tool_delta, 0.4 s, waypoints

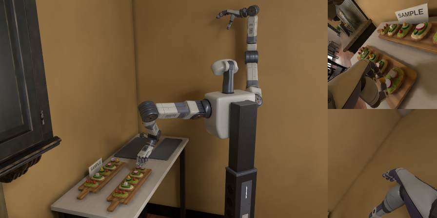R 430 -85 2135, -58 72 38, -58 -69 43, 96, tips 15 -12 123, 21 106 124, 4 106 125, -13 107 122, -28 104 102. L -154 812 1672, 0 100 0, 64 0 77, 4, tips 18 -33 106, 19 -59 108, 6 -44 64, -10 -42 58, -22 -41 52. Base. Camera 871, -1 25 97, 100 2 0

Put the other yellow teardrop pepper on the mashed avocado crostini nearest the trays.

R500500501 L500500517500500500497t500499500i500503498m500500500r500500500l501501501 B500500500
